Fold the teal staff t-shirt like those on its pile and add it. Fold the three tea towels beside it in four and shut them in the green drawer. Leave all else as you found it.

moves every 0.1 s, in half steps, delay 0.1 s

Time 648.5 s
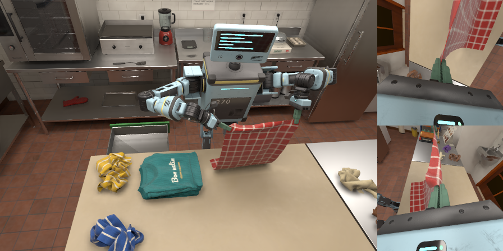C542 R555696461590543493511463408002e447689510 L641692470497593462490537592002e699661539

R504544452 L504542452
R505544455501502501500e521514481 L505544455501500501500
R506544456503502500500e522512480 L506544456
R506550459504500501500 L506548459504500501500
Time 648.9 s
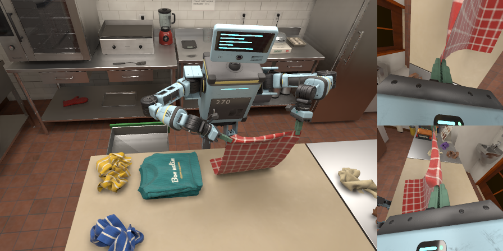C542 R556705450590544492510463408002e451693505 L642702460497593463490536593002e697663534

R505554460507500501500 L505552460506500500500
R505546460506502500500 L505546460504500501500
R505552463506502500500 L502552463506500500500
R505554466507500501500 L505554466506500500500
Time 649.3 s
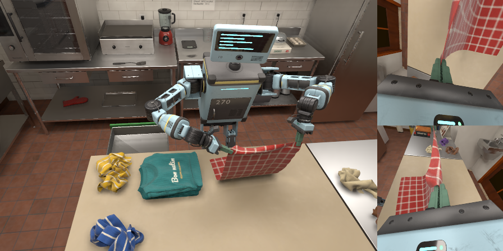C542 R557716441590544494510467406002e457698500 L643713450496594467489533594002e694668528

R503554467506500503500 L503554467504500501500
R505556469504500501500 L505556469504500501500
R502556472506500500500 L502554472506502500500e482516478
R502546477506500500500 L502546477506500500500
